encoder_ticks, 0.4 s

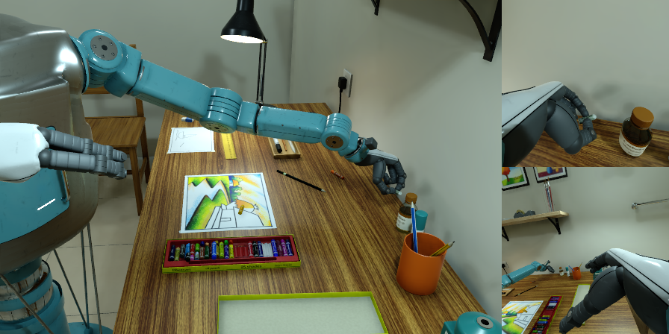R joints 74 37 -34 110 -86 66 -135, 486 -47 378, -30 74 -60, 86 49 17, 96, tips 15 -12 123, 21 106 124, 4 106 125. L joints 47 50 -14 47 28 -42 77, 612 681 52, 55 -10 -83, -18 -98 0, 0, tips 18 -35 106, 19 -54 108, 6 -44 67. Torso joints 232. Camera 896 -234 591, -56 69 -47, 77 63 1
2886,2469,1662,3294,1070,2802,508,96,15,-12,123,21,106,124,4,106,125,2583,2621,1889,2588,2361,1566,2924,0,18,-35,106,19,-54,108,6,-44,67,232

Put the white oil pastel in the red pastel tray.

2884,2471,1653,3284,1075,2795,498,96,15,-12,123,21,106,124,4,106,125,2576,2551,2047,2571,2270,1547,2830,0,18,-37,105,19,-52,107,6,-44,68,240
